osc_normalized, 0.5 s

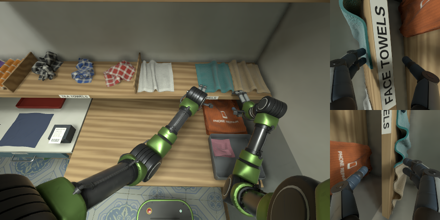R 619 -381 362, 87 19 -45, 44 9 89, 79, tips 0 -48 146, 12 48 147, -12 48 147. L 689 -210 330, 81 -37 -45, -41 19 -89, 81, tips 0 48 145, 12 -50 146, -12 -49 146. Base. Head 0 54. Camera 107 -3 1002, 58 0 -82, 0 -100 0

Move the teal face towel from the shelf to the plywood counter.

[0.000, 0.000, 0.000, 0.000, 0.000, 0.000, -0.25, 0.000, 0.000, 0.000, 0.000, 0.000, 0.000, 0.000, 0.000, 0.000, -0.032, 0.144, -0.005, 0.000, 0.000, 0.000, -0.21, 0.000, 0.000, 0.000, 0.000, 0.012, -0.001, 0.000, 0.006, 0.000, 0.000, 0.000, 0.000, 0.000, 0.000]
